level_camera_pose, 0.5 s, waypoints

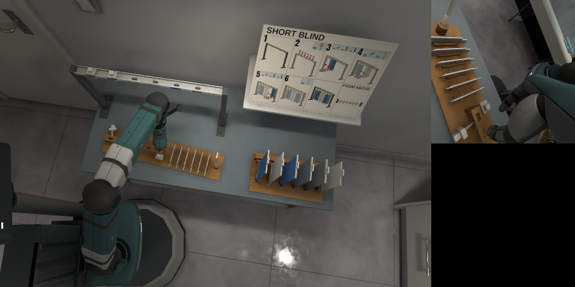R -216 1150 336, -28 94 19, 9 23 -97, 16, tips 16 25 124, 15 69 125, 6 44 74. Base. Camera 1316, 1 96 27, 100 -1 0
R446788334472594519509523403016t500500500i500500500m500500500 B500500500

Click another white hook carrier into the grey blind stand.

Rm500500499 B460500493
